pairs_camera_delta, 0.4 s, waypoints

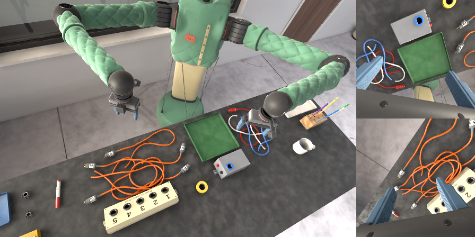R -225 -17 871, -13 52 85, 96 29 -3, 70. L 327 52 877, -11 50 86, -98 -21 0, 110. Camera 1986, 11 -50 -86

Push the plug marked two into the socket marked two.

R: position x=-70 y=+135 z=+8 rotation rx=-7.0 ry=+3.7 rz=+14.4 grip=-14 | L: position x=+0 y=+1 z=+0 rotation rx=-0.1 ry=+0.0 rz=+0.0
